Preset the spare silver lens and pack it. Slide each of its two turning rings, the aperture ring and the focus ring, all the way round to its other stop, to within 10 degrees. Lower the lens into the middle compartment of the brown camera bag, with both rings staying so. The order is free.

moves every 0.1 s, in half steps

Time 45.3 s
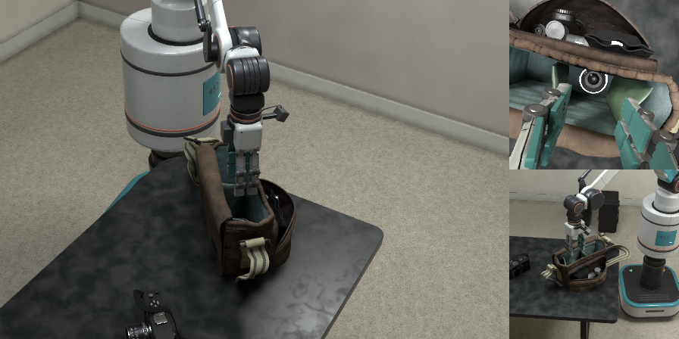C539 R507751556499600501520501402058e479640660

R511460459507540503500
R509476462505536503500
R507484472504528502500
R504488482502520501500
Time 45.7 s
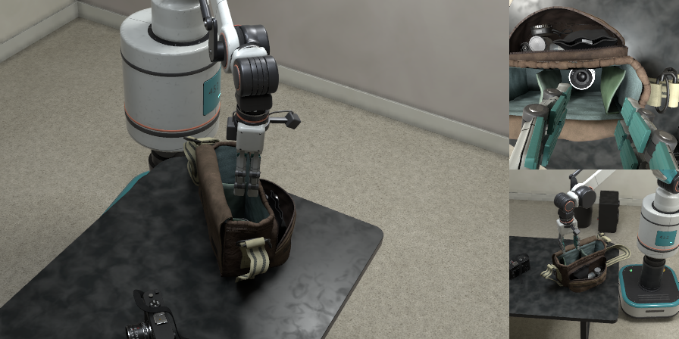C539 R510746548498600507494507400058e481645654

R502492492500512500500
hold
hold
R499504497500504500460
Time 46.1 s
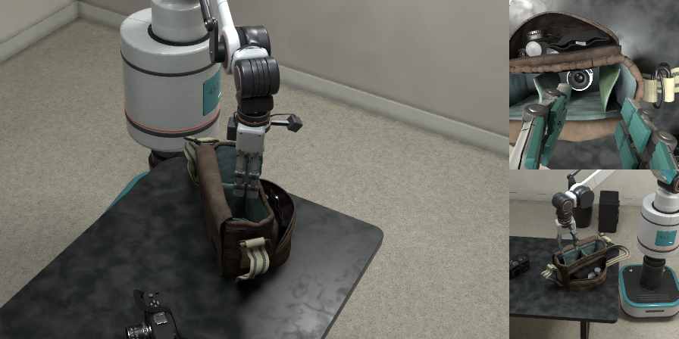C539 R510745546498600507489507401058e481647654

R499512493502506501500
R499520488504508500500
R498528486505512498500
R496540485505514498500
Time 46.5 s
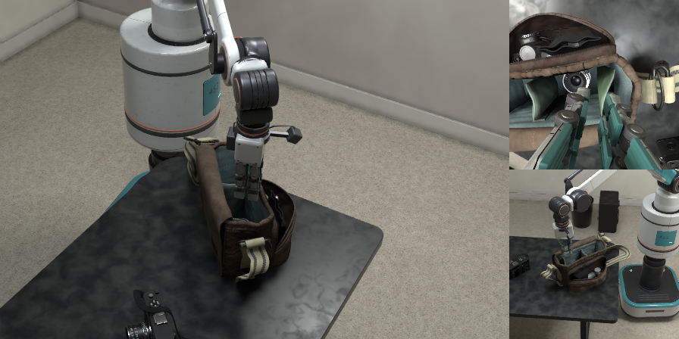C539 R510750544499599510482510402018e481652649

R497548488504512500500
R499548493502508501500
R498544499
R499536502
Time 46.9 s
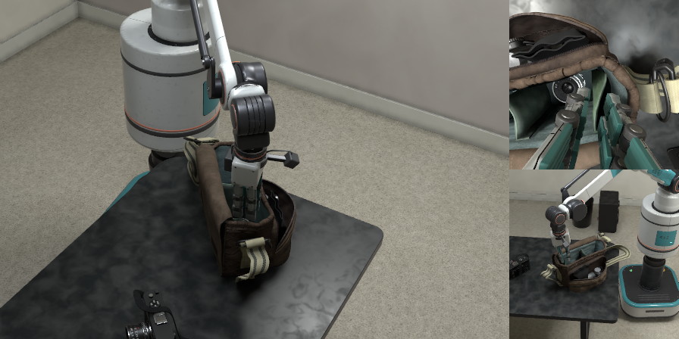C539 R510761541500599512476512404018e482659644

R498530504
R499524506
R499522506
R498520508
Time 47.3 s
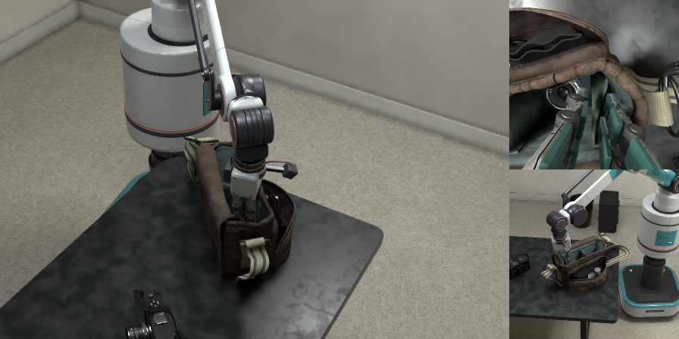C539 R510768542500599512476512404018e482661643

R498516508
R499508506
hold
R498498504503500499500
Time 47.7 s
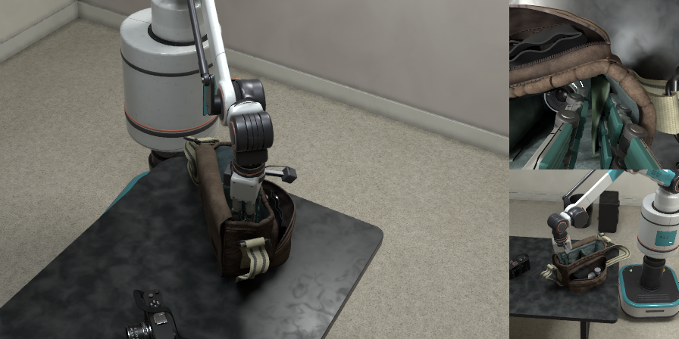C539 R510770542499599512476511404018e483662642

hold
hold
R500496504500500500482
hold
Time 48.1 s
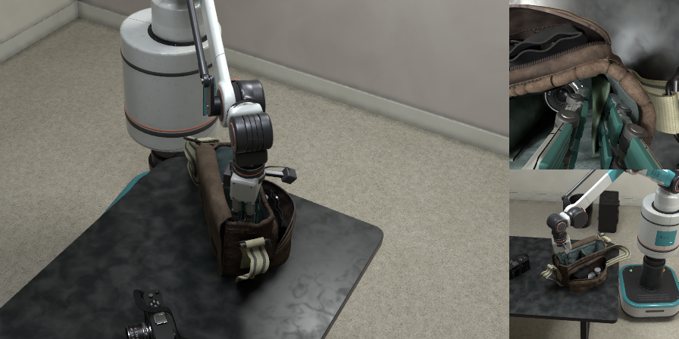C539 R510771543499599513476512404018e483662642

hold
hold
hold
hold
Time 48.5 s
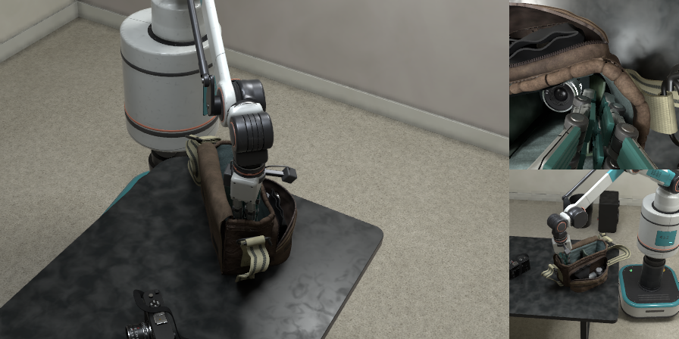C539 R510770543499599513476512404005e483662642

hold
hold
hold
hold
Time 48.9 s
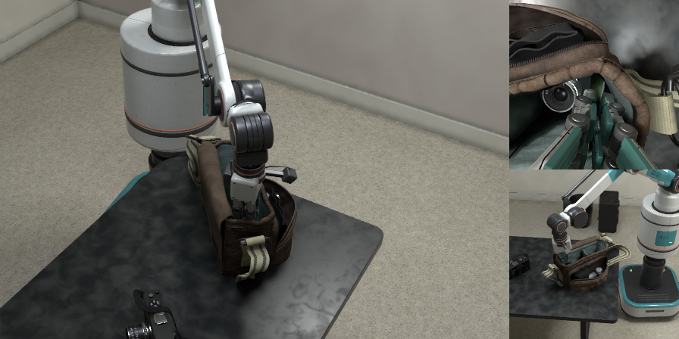C539 R510771543499599513476513404004e483662642

hold
hold
hold
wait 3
R499492511497508501500
